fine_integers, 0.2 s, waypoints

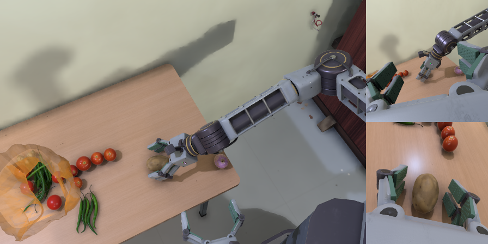R 686 -164 30, 68 28 -68, 38 -92 -1, 83. L 484 -17 222, 55 -83 -7, -84 -55 -3, 112. Camera 458 270 1206, 14 -45 -88, -95 -31 0
68566,-16414,3030,-26855,-5266,-11797,8349,48409,-1679,22250,16863,-9372,15902,11200

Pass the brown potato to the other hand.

68562,-16426,3230,-26883,-5264,-11870,8347,48390,-1692,22246,16849,-9367,15910,11200
